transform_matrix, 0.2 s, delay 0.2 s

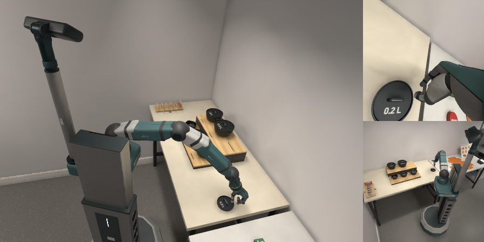R 63 -684 71, -6 20 -98, 7 -98 -21, 8, tips 15 31 124, 15 64 126, 7 44 74. Base. Camera -777 -457 1151, 81 12 -57, 19 -98 7
matrix: 0.996 0.066 -0.056 0.063 0.076 -0.976 0.204 -0.684 -0.041 -0.208 -0.977 0.071; gripper: 0.008; thumb: 0.015 0.031 0.124; index: 0.015 0.064 0.126; middle: 0.007 0.044 0.074
base: 0.000 0.000 0.000

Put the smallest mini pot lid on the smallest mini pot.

matrix: 0.996 0.065 -0.056 0.063 0.075 -0.976 0.205 -0.684 -0.041 -0.208 -0.977 0.070; thumb: 0.015 0.030 0.124; index: 0.015 0.063 0.126
base: -0.096 -0.005 0.114
